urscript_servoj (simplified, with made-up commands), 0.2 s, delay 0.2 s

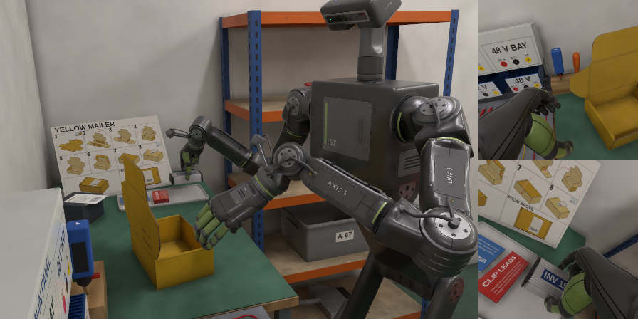R joints -3 32 48 109 -3 -103 57, 259 -652 83, 13 -3 -99, -20 -98 0, 34, tips 15 13 124, 15 80 125, 6 45 63, -10 42 56, -22 42 51. L joints 56 36 -58 118 39 -72 77, 490 27 172, 6 -47 -88, -100 3 -8, 63, tips 14 -8 124, 21 -86 125, 4 -86 125, -13 -87 121, -27 -89 109. Torso joints 456. Base. Camera 877 761 556, -50 -82 -27, -85 52 -3
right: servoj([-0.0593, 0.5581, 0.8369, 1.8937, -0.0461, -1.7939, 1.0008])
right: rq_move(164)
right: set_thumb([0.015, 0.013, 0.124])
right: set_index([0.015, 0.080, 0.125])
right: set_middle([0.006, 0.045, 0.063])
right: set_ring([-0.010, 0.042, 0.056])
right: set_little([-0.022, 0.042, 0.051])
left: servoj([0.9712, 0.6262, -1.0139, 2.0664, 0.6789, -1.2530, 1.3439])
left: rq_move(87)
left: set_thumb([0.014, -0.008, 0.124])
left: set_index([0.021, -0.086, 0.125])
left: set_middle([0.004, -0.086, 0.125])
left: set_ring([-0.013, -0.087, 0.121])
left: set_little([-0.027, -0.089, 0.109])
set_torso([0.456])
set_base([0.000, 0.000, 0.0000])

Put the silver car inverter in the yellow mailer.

right: servoj([-0.0135, 0.5329, 0.6808, 2.0306, 0.0072, -1.8376, 0.9294])
right: rq_move(205)
right: set_thumb([0.016, 0.035, 0.120])
right: set_index([0.017, 0.058, 0.121])
right: set_ring([-0.010, 0.042, 0.057])
right: set_little([-0.021, 0.042, 0.050])
left: set_thumb([0.015, -0.008, 0.124])
left: set_middle([0.004, -0.085, 0.125])
left: set_ring([-0.013, -0.086, 0.121])
left: set_little([-0.027, -0.088, 0.109])
set_base([0.000, 0.000, 0.0002])
